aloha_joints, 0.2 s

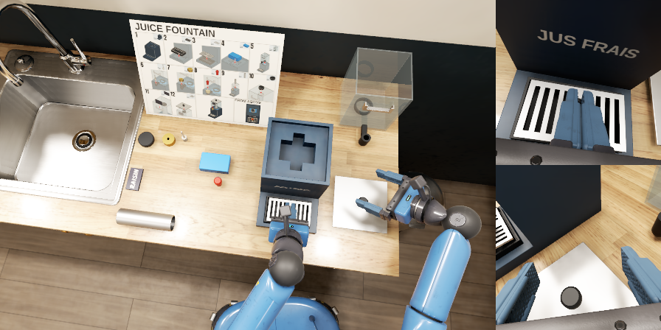R joints 26 6 98 52 -87 110, 549 -249 101, 53 62 -58, 76 -65 0, 94. L joints -37 -2 106 -20 -62 -150, 511 -28 72, 71 -16 -69, -19 -98 3, 5. Torso joints 792. Base. Camera 339 75 992, 32 1 -95, -5 -100 -2
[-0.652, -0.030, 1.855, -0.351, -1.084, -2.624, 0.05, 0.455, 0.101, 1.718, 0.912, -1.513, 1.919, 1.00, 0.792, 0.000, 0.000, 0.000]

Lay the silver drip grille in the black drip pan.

[-0.652, -0.031, 1.848, -0.353, -1.078, -2.620, 0.00, 0.455, 0.101, 1.719, 0.912, -1.513, 1.919, 1.00, 0.792, 0.000, 0.000, 0.000]
